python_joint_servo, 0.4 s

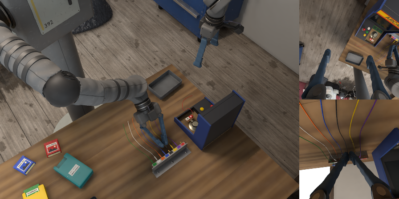R joints 86 0 -131 88 -164 82 104, 607 -3 36, 69 -15 -71, 19 98 -1, 2. L joints 76 53 -67 96 129 -128 94, 547 324 248, 0 0 -100, 12 -99 0, 124. Camera 897 -408 1069, -37 42 -83, 75 66 0
right.servo_j([1.507, -0.003, -2.288, 1.531, -2.865, 1.435, 1.809])
right.gripper.move(0.002)
left.servo_j([1.331, 0.918, -1.175, 1.679, 2.247, -2.239, 1.637])
left.gripper.move(0.124)

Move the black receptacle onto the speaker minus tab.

right.servo_j([1.620, -0.046, -2.356, 1.601, -2.763, 1.399, 1.579])
right.gripper.move(0.000)
